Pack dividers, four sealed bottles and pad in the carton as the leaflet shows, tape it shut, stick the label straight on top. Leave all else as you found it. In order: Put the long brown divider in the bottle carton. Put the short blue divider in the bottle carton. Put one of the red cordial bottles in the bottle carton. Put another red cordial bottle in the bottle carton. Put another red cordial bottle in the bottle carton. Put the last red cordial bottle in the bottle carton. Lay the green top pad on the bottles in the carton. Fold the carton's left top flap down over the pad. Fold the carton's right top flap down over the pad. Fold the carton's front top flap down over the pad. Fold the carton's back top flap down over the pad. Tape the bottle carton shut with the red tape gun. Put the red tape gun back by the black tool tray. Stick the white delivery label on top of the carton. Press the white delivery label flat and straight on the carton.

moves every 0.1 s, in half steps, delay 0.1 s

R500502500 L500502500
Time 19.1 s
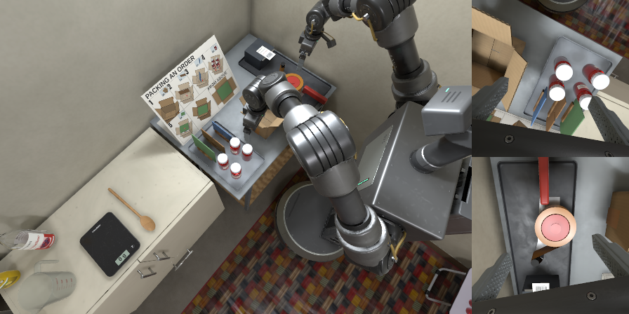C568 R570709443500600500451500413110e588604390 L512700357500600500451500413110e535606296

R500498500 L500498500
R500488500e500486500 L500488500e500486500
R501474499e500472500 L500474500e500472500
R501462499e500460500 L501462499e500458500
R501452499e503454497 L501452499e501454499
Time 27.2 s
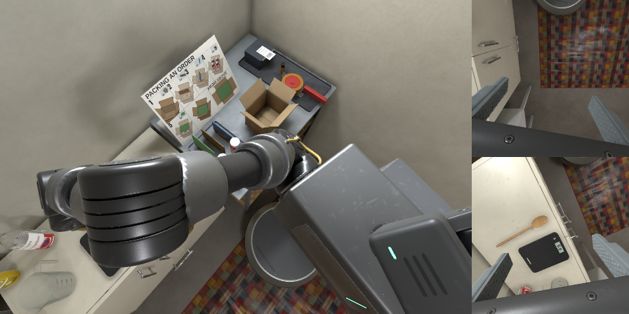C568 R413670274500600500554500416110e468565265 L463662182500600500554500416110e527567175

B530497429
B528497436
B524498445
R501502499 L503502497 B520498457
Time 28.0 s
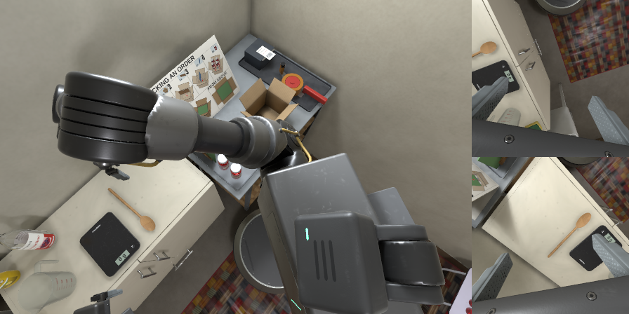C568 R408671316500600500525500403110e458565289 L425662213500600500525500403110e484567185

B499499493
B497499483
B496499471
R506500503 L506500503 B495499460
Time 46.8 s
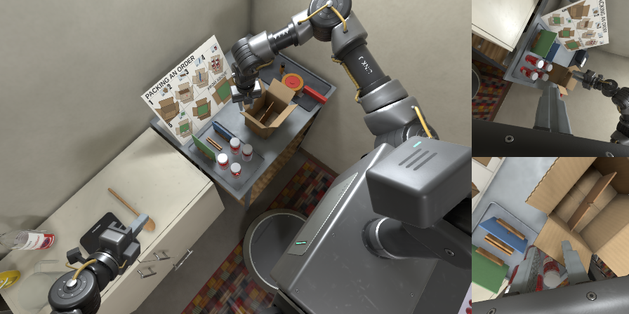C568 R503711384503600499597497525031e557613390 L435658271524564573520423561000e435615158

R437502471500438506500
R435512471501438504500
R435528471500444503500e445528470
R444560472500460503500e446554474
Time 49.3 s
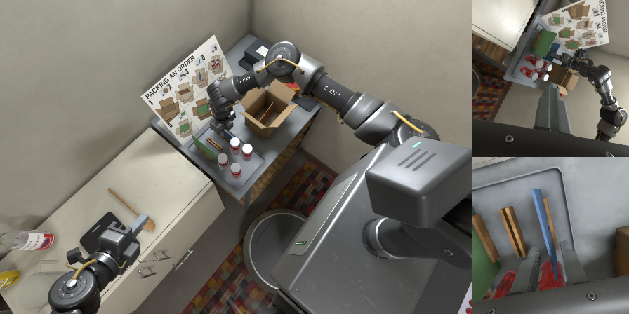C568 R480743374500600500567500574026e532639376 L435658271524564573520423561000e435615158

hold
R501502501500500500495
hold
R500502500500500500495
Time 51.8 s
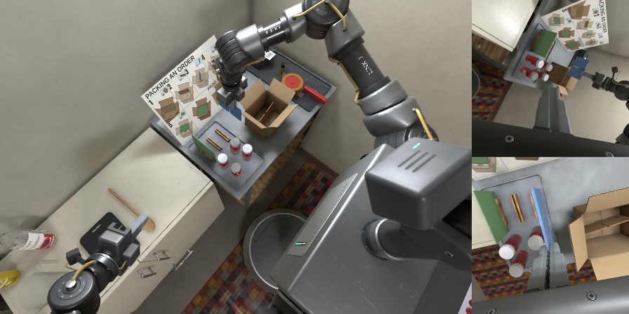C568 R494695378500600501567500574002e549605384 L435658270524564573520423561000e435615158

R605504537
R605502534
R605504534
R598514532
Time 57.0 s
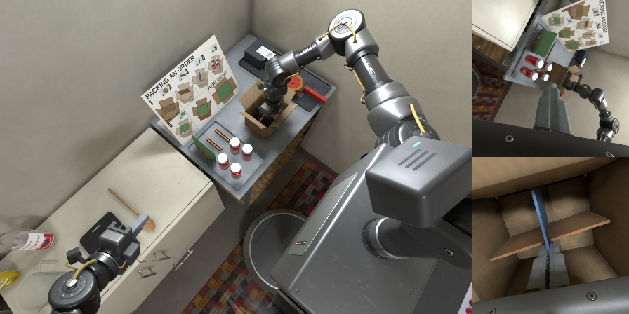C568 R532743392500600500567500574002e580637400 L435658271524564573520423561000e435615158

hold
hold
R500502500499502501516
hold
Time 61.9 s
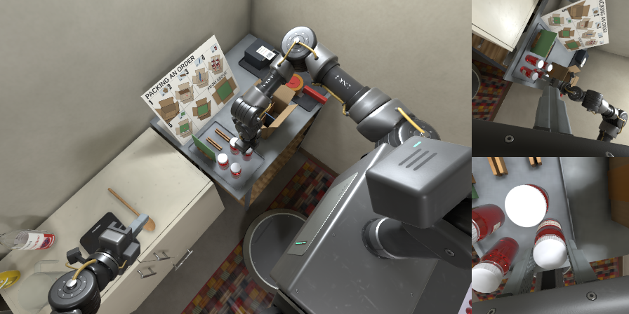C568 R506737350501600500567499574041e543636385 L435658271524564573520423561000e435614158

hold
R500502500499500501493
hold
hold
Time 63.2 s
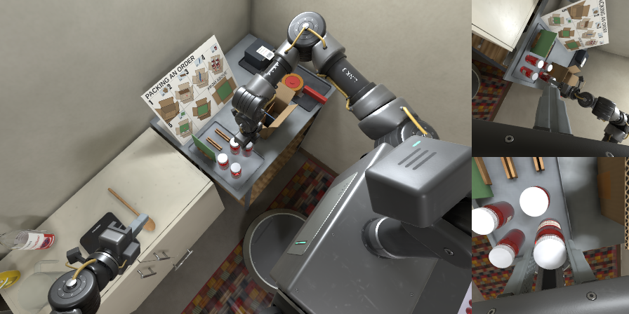C568 R505721350500600500567500574040e546624386 L435658271524564573520423561000e435614158

R501394501
R501396507e529412490
R513412532e544416495
R523432560500498500500e562438508
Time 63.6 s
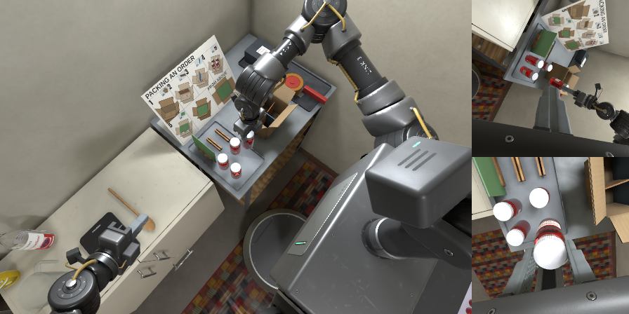C568 R506699350500600500567500574040e550607385 L434658271524564573520423561000e435614158

R535462585e574472524
R537486599e574494530
R540502605
R538504606
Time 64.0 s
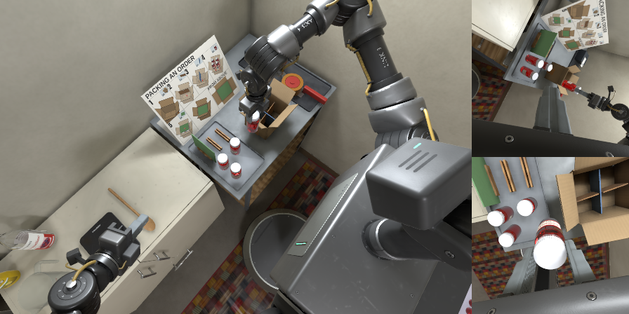C568 R511689365500600500566500575040e564599389 L435658270524564573520423561000e435615158

R539502603
R539500601
R539500601
R539502601e542504510
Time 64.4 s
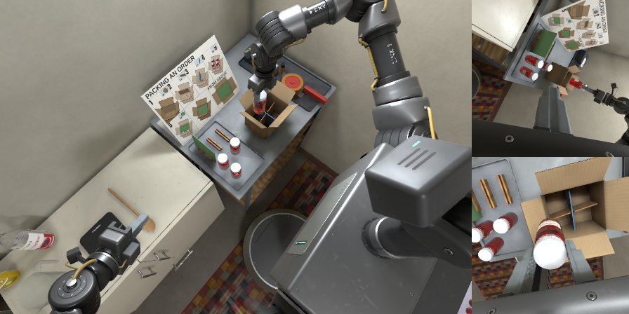C568 R519689386500600499566501575040e577601394 L435658271524564573520423561000e435614158

R537514596e534510510
R532528585e524520511
R521546552e509536513
R506550521e502536511
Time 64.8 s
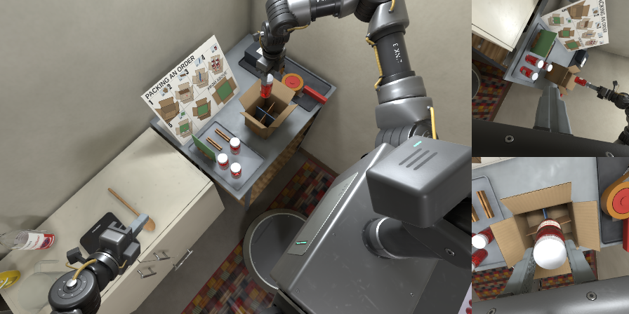C568 R527692405500600499566501575040e584604396 L435658271524564573520423561000e435614158

R499536501e497520506
R497514497
hold
hold
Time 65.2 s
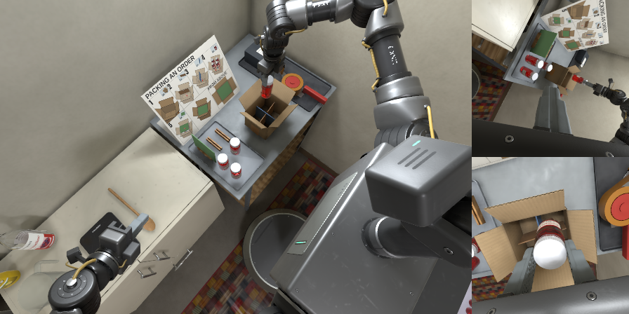C568 R527699408500600500566500575040e584609397 L435658271524564573520423561000e435614158

hold
R501534499
R502566496501502501500
R502588496
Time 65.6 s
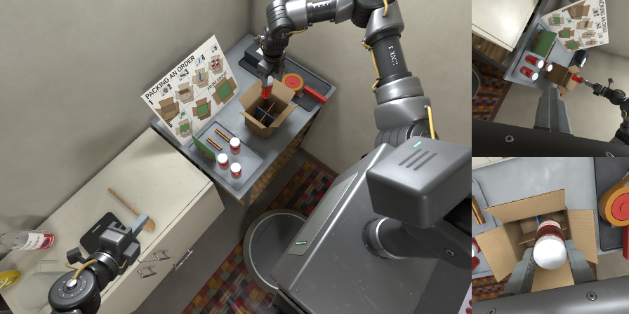C568 R527701408500600500566500575040e584610398 L435658271524564573520423561000e435614158

R500590500
R500594500
R501590499500500500500
R501586499e487564504
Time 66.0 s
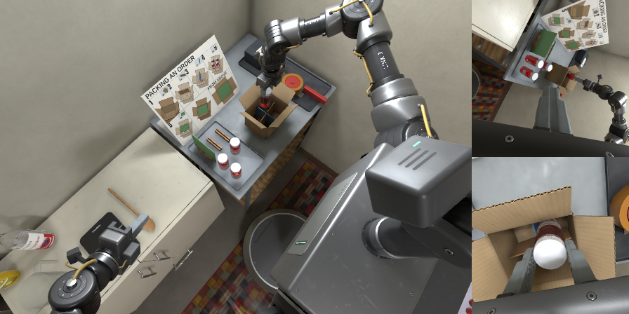C568 R528719408500600500567500574040e581621400 L435658271524564573520423561000e435614158

R500578500
R500558500
R500538500
R501518499
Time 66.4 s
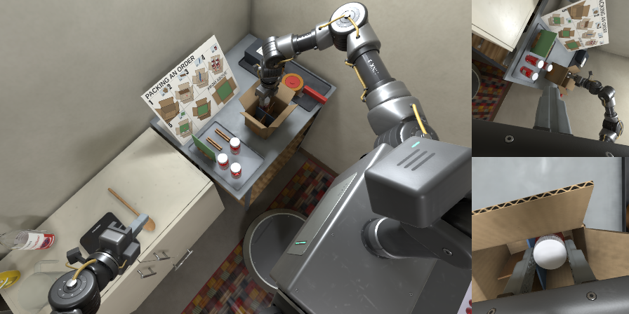C568 R528734408500600500567500574040e579632400 L435658271524564573520423561000e435615158

R499506499500500500512
hold
hold
R501502501
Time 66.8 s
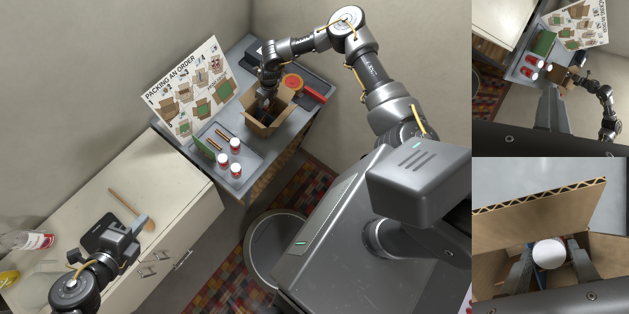C568 R528737407500600500567500574052e578634400 L435658270524564573520423561000e435615158

hold
hold
hold
R500472500
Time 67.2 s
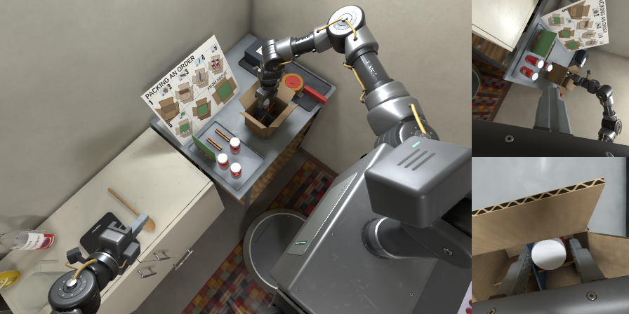C568 R528737408500600500567500574052e578634400 L435658271524564573520423561000e435615158

R500442500
R499414499
R499408493
R485412475
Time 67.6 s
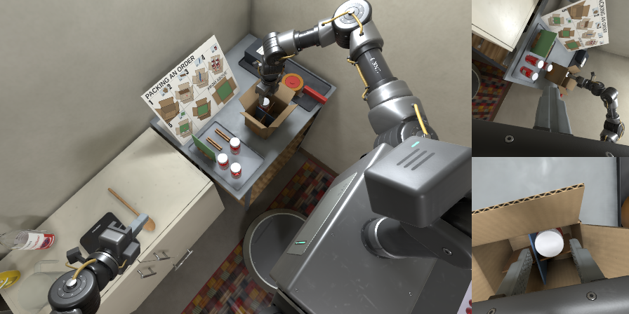C568 R528727408500600500567500574052e581628400 L435658271524564573520423561000e435615158

R468428453500500500504
R450456432e455468487
R441484419499500499507e438480484
R437500411
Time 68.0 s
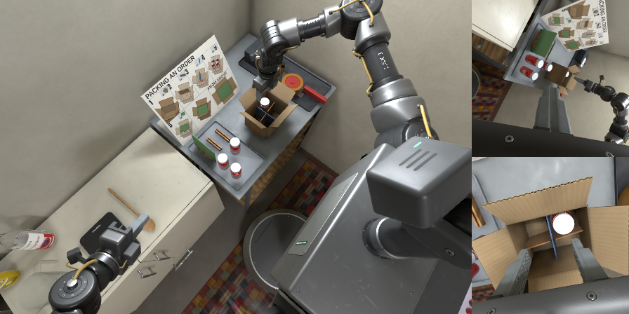C568 R522711399499600501567500574056e579619399 L435658271524564573520423561000e435615158

R437502411499500499503
R435500410
R438500410500500500503
R437502408
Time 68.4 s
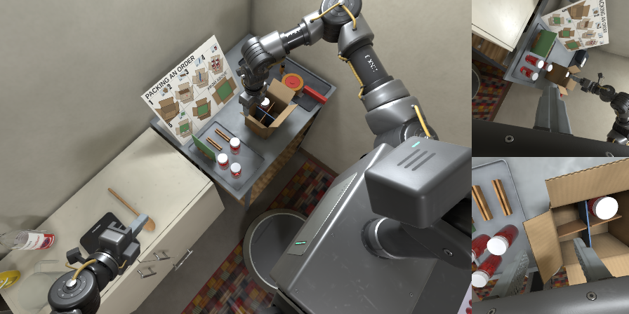C568 R509711381500600500567500574062e563618394 L435658271524564573520423561000e435615158

R438508413
R445534423e426518462
R456560437
R469570455
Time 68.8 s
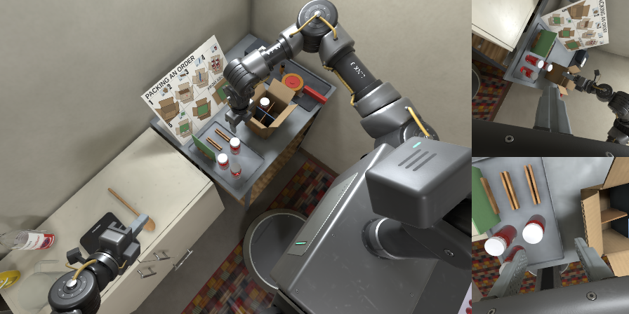C568 R496715362500600500567500574065e544622385 L435658270524564573520423561000e435615158

R481560474
R493536490
R500516497
hold
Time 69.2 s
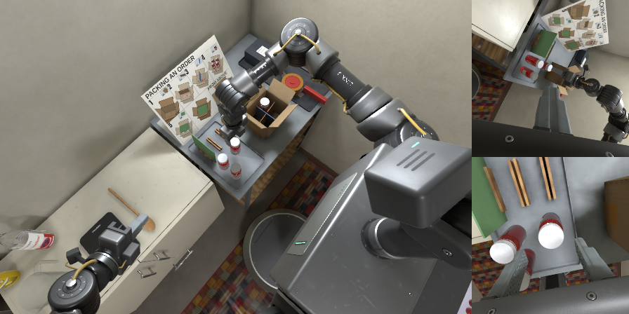C568 R492725357500600500567500574065e540628383 L434658271524564573520423561000e435615158

hold
hold
R497522503500498500500
R497540506
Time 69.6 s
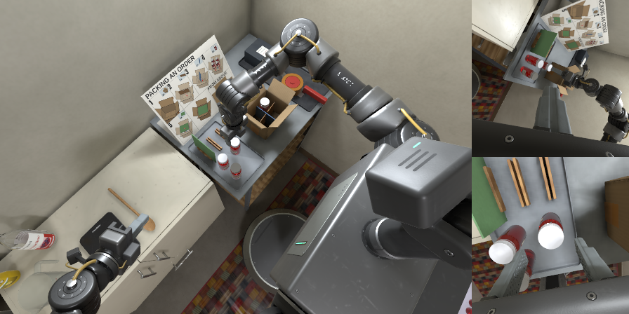C568 R492725357500600500567500574065e540629383 L435658271524564573520423561000e435615158

R497550506
R497546506
R500542503
R500534500
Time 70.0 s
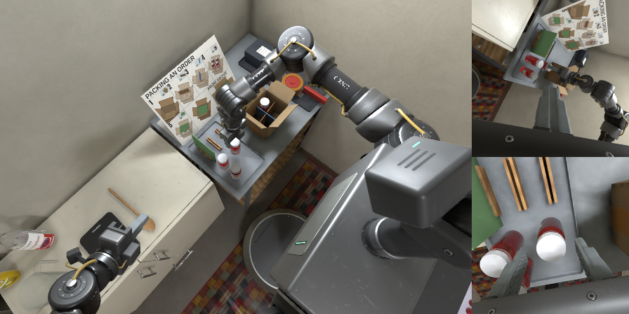C568 R492733358500600500567500575065e539634382 L435658271524564573520423561000e435615158

R501522499
hold
hold
R500500500500500500493
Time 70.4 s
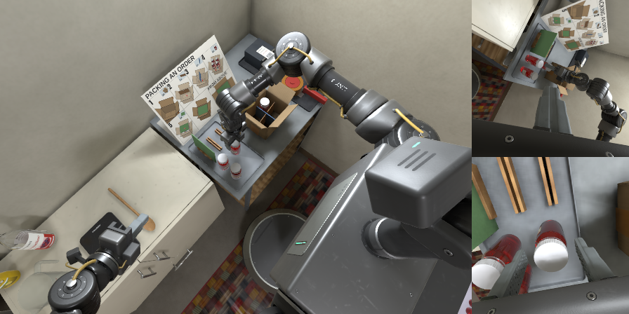C568 R492738358500600500566500575065e538638382 L435658271524564573520423561000e435615158

hold
R500502500
R500502500500500500493
hold
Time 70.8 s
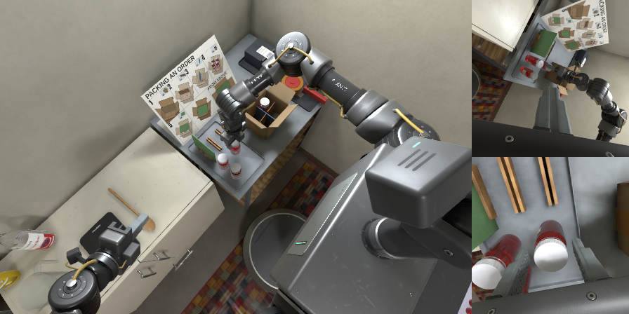C568 R492737358500600500566500575052e538637382 L435658271524564573520423561000e435615158

R500502500500500500493
hold
R501502499500500500493
hold
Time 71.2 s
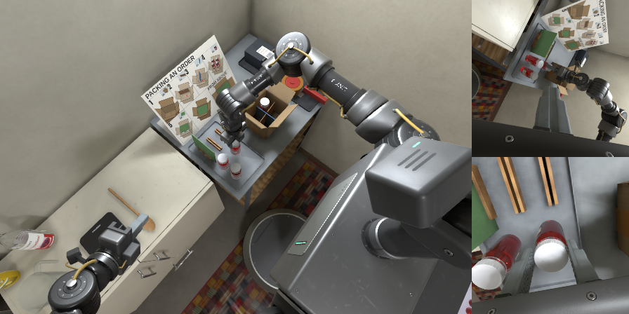C568 R491737358500600500566500575041e538637382 L435658271524564573520423561000e435615158

R500502500500500500493
hold
R500502500500500500493
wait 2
R501470501
R501436501
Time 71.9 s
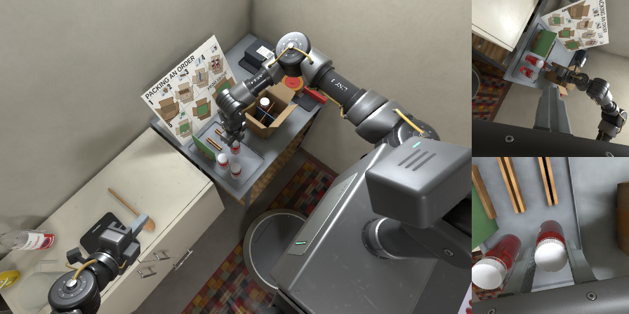C568 R491737358500600500566500575040e538637382 L435658271524564573520423561000e435615158

R501406501e512428508
R504398499e517420506
R501392499
R503394500e519412496
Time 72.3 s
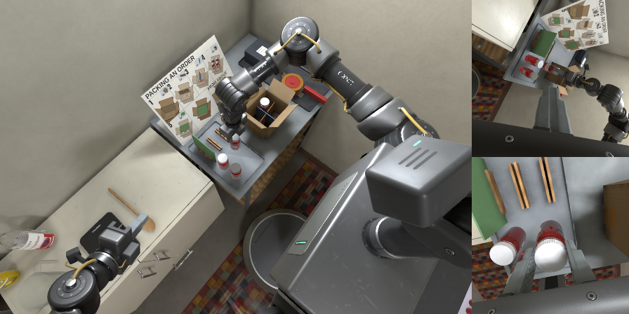C568 R492721358500600500566500575040e541625383 L435658271524564573520423561000e435614158

R500390503e517404489
R505396506e524412491
R526412519e545434507
R549432539499500501500e566440518
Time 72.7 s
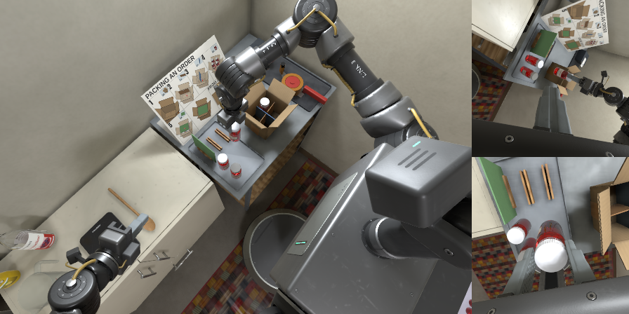C568 R492699359500600500567500575040e545608382 L434658271524564573520423561000e435614158

R571460556e582452527
R582486565e588474533
R588500571e592494537
R585504568e589504535
